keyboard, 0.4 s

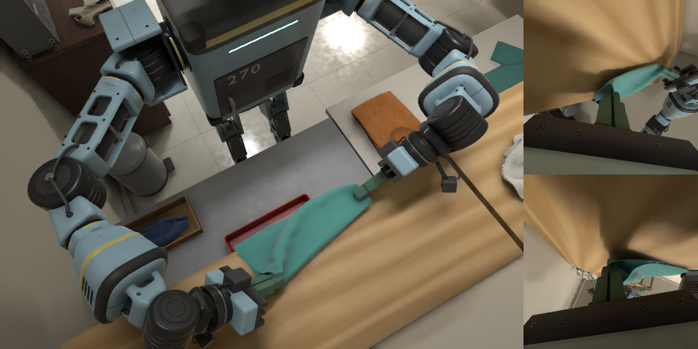R -10 627 40, 71 62 32, -68 49 55, 2. L 167 635 212, -67 64 -37, -49 -76 -43, 2. Base. Camera 1045, -5 93 37, 100 6 0

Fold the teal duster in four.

R> d12 f1 s12 i2 q1 j1 L> a1 q2
